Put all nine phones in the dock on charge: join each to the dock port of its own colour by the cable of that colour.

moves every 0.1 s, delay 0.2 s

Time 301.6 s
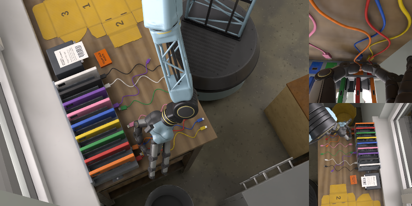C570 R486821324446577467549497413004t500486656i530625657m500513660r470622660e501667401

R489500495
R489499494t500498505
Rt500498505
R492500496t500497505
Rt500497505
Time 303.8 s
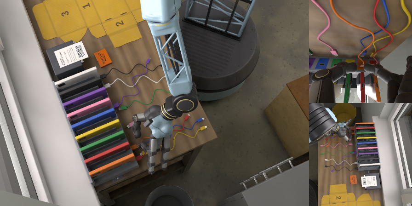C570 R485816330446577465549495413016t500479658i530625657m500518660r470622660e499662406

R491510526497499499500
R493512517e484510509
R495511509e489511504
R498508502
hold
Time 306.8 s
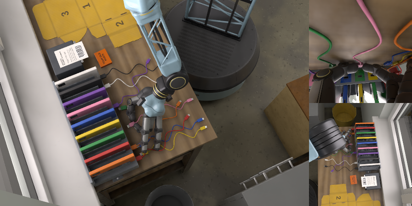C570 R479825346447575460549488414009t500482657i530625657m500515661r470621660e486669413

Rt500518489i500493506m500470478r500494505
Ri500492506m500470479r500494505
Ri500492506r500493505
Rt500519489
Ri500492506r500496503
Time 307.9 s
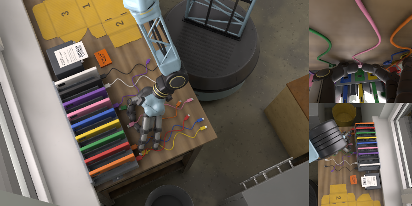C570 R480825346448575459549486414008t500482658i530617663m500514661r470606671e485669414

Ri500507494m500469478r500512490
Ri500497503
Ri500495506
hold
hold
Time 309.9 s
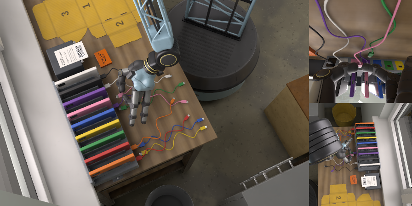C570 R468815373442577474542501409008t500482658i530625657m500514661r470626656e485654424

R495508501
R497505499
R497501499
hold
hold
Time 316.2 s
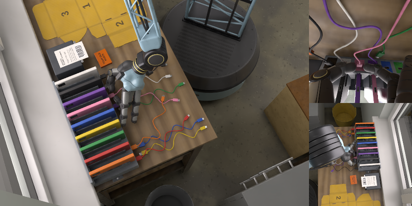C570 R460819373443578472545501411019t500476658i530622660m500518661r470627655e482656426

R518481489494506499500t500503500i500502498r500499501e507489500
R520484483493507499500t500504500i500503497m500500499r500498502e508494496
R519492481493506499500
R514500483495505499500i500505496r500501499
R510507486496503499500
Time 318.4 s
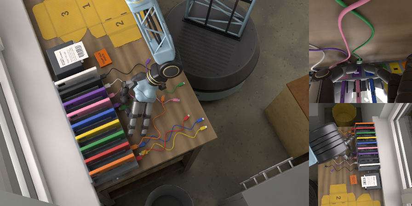C570 R471823362441575469535488407015t500480657i530625657m500518660r470623658e483665419

R500504500
Rt500499501
hold
Rt500498502
hold
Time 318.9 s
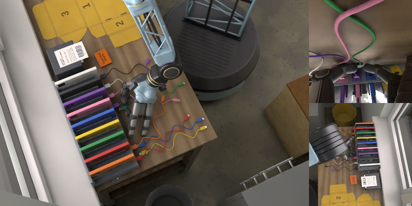C570 R471825362441575469535488407015t500480657i530625657m500518660r470623658e482667418

hold
Rt500500501m500498500r500502498
Rt500504501m500495500
hold
Rt500504501m500495500r500502498
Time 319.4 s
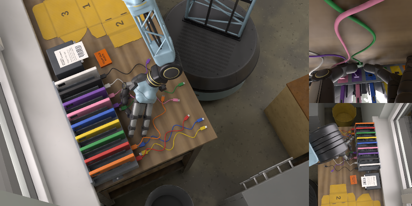C570 R471825362441575469535489407015t500480657i530625657m500518660r470623658e483667418

Rt500499500m500499499
Rt500502499i500498502m500494497r500501499
Rt500503498i500496503m500493496r500499500
Rt500504498i500496504m500492496r500499501
Rt500505498i500496504r500499501
Ri500493505m500491496
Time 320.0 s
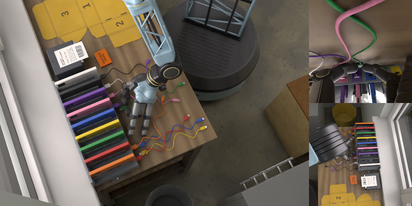C570 R471825362441575469535489407009t500482657i530623658m500514660r470621661e482667418

Ri500496503m500490495r500499500
hold
Rt500507497i500498502m500489494r500499501
Rm500488494r500494504
hold
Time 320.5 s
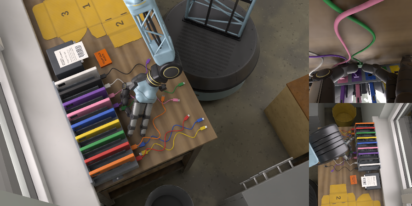C570 R471825362442575468535487407009t500482658i530619662m500514660r470617663e482667419

Rt500508496i500497502m500487493r500497502
Rt500509496m500486492r500497502
hold
Rt500510495i500493505m500484491r500496503
hold
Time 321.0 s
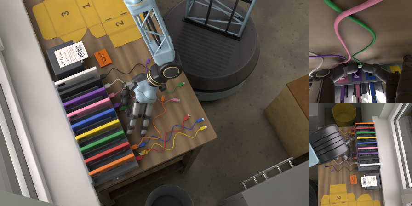C570 R471825362442575468535487407009t500482658i530620661m500514660r470613666e482667419

Rt500511494i500492506m500483490r500497502
hold
Rt500512494i500492506m500481489
Rr500498501
Rt500513493m500480488r500498501
Rm500479487r500497501
hold
Rt500514492i500492506m500478486r500498501
hold
Rt500515491m500476485r500498502
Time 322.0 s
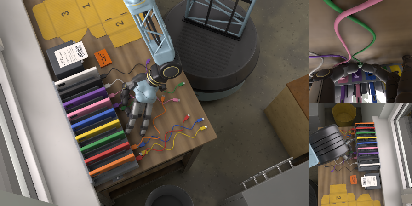C570 R471825362442575468535487407008t500482658i530618663m500514660r470604671e482667419

hold
Rt500516491m500475484r500497502
Ri500510491r500514490
Ri500515486r500517488
Ri500515486r500517488
Ri500507493r500515488
Ri500497503r500509492
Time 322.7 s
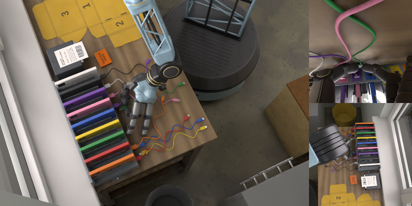C570 R471825362442575468535487407008t500483658i530628654m500514661r470616664e482667419

Ri500495506r500504496
hold
hold
hold
hold
R500496500e499497503
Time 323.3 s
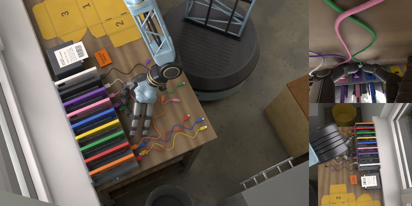C570 R471825362442575469535488407008t500483658i530626656m500514661r470626655e482667418

R502488499e502490504
R505476496502499501500e511478502
R509470490505498501500e520470498
R512473480507497501500e527473490
R514483472508497501500e528483482
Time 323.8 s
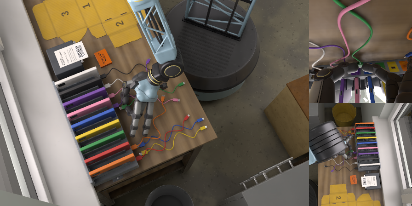C570 R472819361441575469536490407008t500482659i530626656m500514661r470626655e484663419

R514494469507497501500
R512503471506497501500
R506510479
R502513485
R499511492
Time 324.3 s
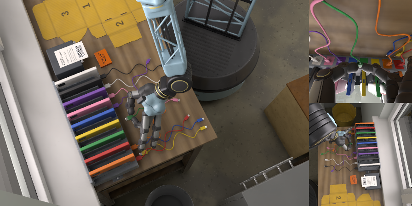C570 R479814348442577475541502409008t500482659i530626656m500514661r470626655e496656411

R499508496
R498504499
R497502500
hold
hold
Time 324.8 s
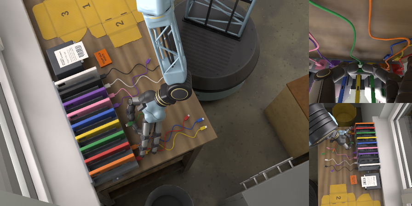C570 R478819345442577475541502409008t500482659i530626656m500514661r470626655e497661407

hold
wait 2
R498498499
R497497498
R497498498
R498500498
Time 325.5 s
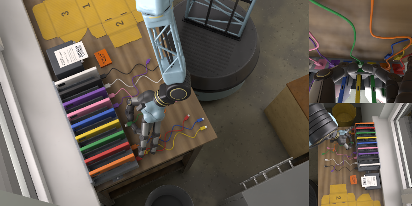C570 R478818344442577475541502409008t500482659i530626656m500514661r470626655e497661408

R498500499
Re496501503
hold
hold
hold
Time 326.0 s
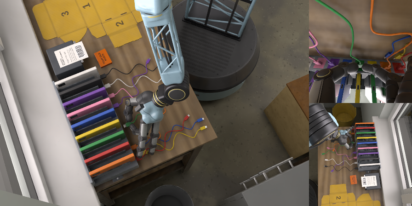C570 R477818344442577475541502409008t500482659i530626656m500514661r470626655e496661408

hold
R499501500
R498501499
R498501498
R498501499
R498501499
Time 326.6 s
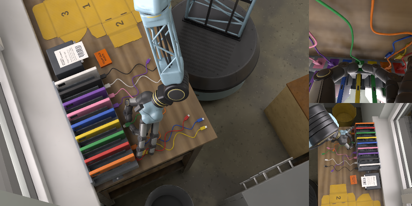C570 R476818343442577475541502409008t500482659i530626656m500514661r470626655e496661408

R497501499
R497501499
R497501499
R497500499
R500500500
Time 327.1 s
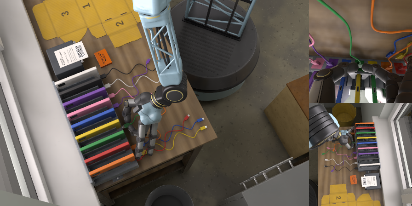C570 R475819343442577475541502409008t500482659i530626656m500514661r470626655e496662408

hold
hold
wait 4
R498500500500499499500
R497500500499498499500
R496499499499497499500
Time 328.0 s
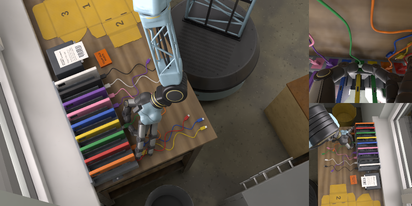C570 R475819343442577475541502409008t500482659i530626656m500514661r470626655e496662408

R495500499499497500500
hold
hold
hold
R494500497
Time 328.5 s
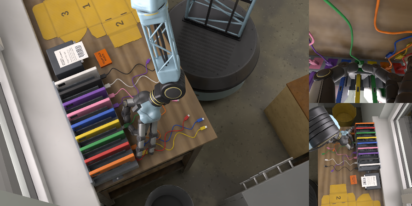C570 R475819343444578472545500411008t500482659i530626656m500514660r470626655e494661410

R492500496
R490499496
R492500497
R495500498
Ri500499501r500498502
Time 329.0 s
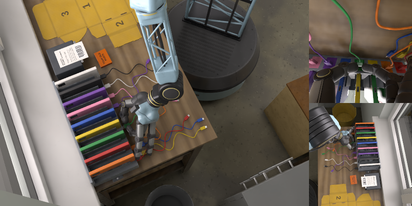C570 R473819342444578472545500411008t500482659i530626656m500513660r470627655e494661410

Rr500497503
Rr500494506
hold
R497499499r500494506
R498499500500500500500
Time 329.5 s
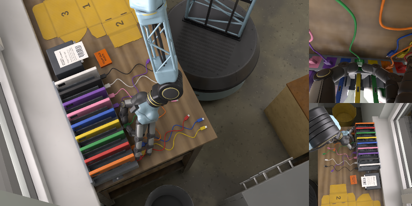C570 R473819342444578471546500411008t500482659i530625656m500513660r470626655e494661410

R498499501
R498499501
R498499500r500505495
R497499499m500479487r500506494
R496499499m500492499r500505495
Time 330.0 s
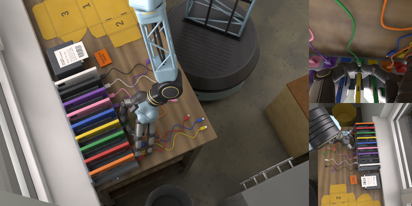C570 R473818342444578471547500412005t500480662i530625656m500509656r470624657e494661410

R497499499m500488495r500502498
R497499498500501499500
hold
Rr500501499
R500500500500500500500
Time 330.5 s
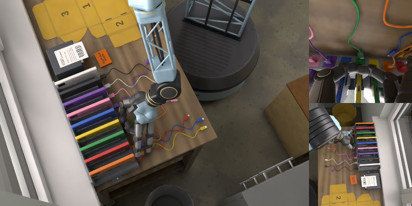C570 R472818342444578471547501412000t500483660i530625656m500501651r470630652e494661411

hold
hold
Rr500499501
hold
Rt500507495m500496500r500494506
R502496501t500500497m500514509r500495505
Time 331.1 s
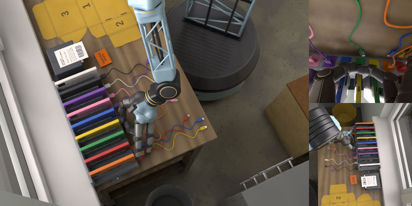C570 R472818342445578471548501412000t500483660i530625656m500501651r470630652e494661411

R504491502499499500500t500497498m500517509r500494505
R507488504497496499500r500496504
R510487506495492498500r500498502
R511494507494490498500r500501500
R510504505494489498500
R506513503494490498500t500499500e473517517
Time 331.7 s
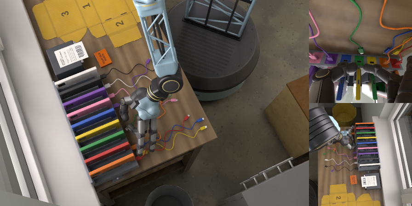C570 R475814343447577465553497415014t500480658i530625656m500517659r470625657e492656415

R502514501495492498500e474520515
R500513501497495499500
R500510500
R500507500
hold
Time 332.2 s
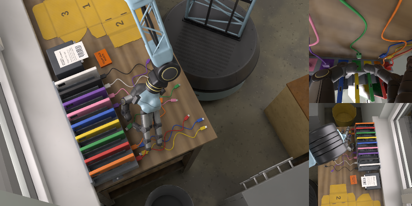C570 R477818344456575451564489424016t500479658i530625656m500518660r470624658e482662421

hold
R500500500
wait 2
R500504501499499499500
R500508501
R499510502
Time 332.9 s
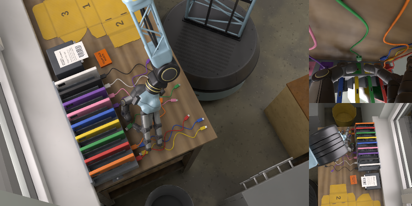C570 R477820345456575450565488425016t500479658i530625656m500518660r470624658e481664421

R500510500500499500500
R500508500
R500507500
R500504500
hold
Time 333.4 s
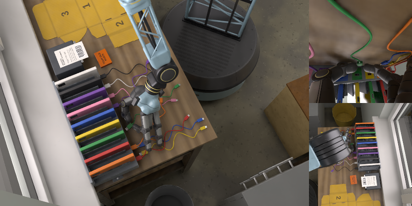C570 R477825345457575449566487426016t500479658i530625656m500518660r470624658e479668421

hold
R501503500
hold
R501504500
Re497506501
hold
Ri500499501
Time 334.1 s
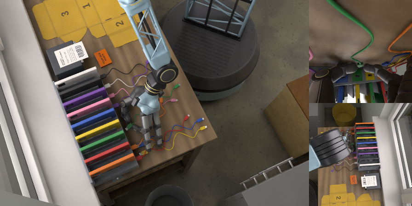C570 R477825345457575449566488426015t500480657i530625656m500518660r470624658e479669421

Rt500501501m500499500
Rt500504501i500499501m500496500
hold
R501503500t500504501m500495500
Rt500498501m500500501
Rt500505497i500496504m500489494r500499501
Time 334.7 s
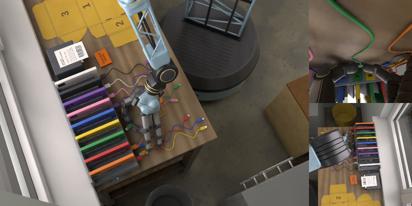C570 R477825345457575449566487426010t500482657i530625656m500516660r470624658e479669421

Rt500512493i500493506m500478486r500496504
Rt500518489i500493506m500471479r500492507
Ri500492506m500471480r500491507
Ri500492506r500492506
Rt500519489r500492506
